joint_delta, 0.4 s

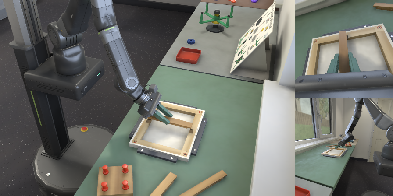R joints 29 52 94 106 28 58, 598 -158 56, 74 11 -66, 0 -99 -17, 24. Torso joints 484. Base. Camera 858 -1032 856, -29 74 -61, 93 36 -1

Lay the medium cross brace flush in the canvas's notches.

R498505498507500495476 B500500500
